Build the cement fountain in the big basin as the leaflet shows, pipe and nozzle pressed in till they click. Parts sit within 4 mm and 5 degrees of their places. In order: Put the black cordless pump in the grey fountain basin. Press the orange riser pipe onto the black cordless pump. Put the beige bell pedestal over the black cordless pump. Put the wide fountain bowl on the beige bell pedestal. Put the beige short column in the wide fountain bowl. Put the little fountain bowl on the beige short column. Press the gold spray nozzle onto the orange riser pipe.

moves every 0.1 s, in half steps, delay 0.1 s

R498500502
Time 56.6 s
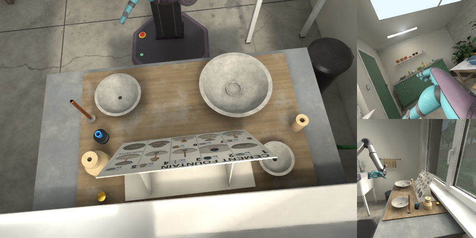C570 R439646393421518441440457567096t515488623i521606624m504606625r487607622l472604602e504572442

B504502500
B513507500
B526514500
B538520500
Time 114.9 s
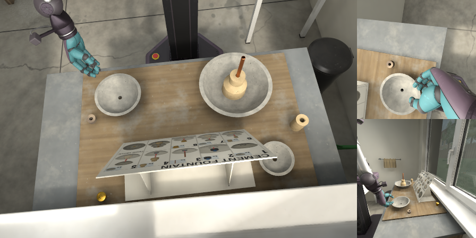C570 R414692363568554450444582511025t515527624i521567626m504567625r488567622l472569609e428570427

R488522504506514497500
hold
hold
hold
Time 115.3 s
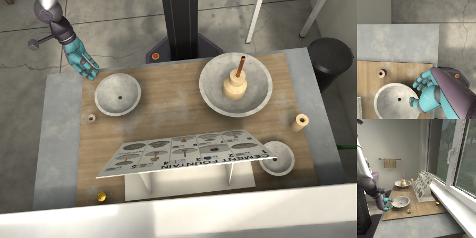C570 R411696363565554447447583519025t515527624i521567626m504567625r488567622l472569609e427572425

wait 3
R502498502
hold
hold
R508506499
R511514494
R520530487
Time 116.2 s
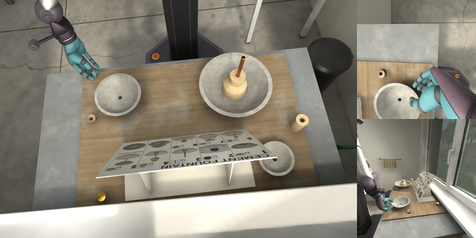C570 R412697363565554447447583519025t515527624i521567626m504567625r488567622l472569609e427573424

R525540482
R527544481502500502500
R526540484
R518530487
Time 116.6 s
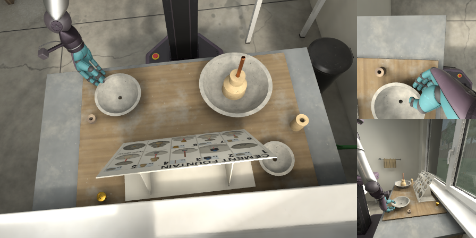C570 R416704359565555447446582519025t515527624i521567626m504567625r488567622l472569609e425577420

R513520492
R508510497
hold
hold
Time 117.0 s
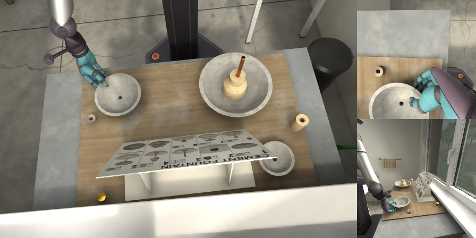C570 R417707358565555447446582520023t515527624i521567626m504564624r488566622l472569609e425579418

Rt500505500i500494500m500498501r500495500l500495500
Rm500497501
Rt500505500i500494500m500497501l500494500
Rt500504500i500494500m500496501r500495500l501494500
Rt500504500i500499500m500495500r500495500l500494500
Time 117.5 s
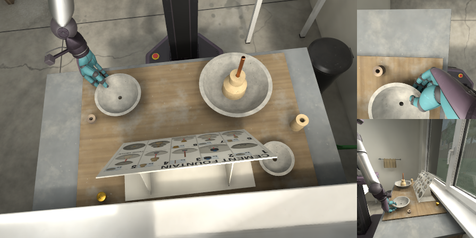C570 R418707358565555448446582520014t515532624i521562626m504561625r488562622l472563609e425579418

Rt500504500m500495500r500495500l500494500
Rt500504500r500495500l500494500
Rt500504500m500499499r500495500l500494500
Rt500501500i500498499m500498499l501497500
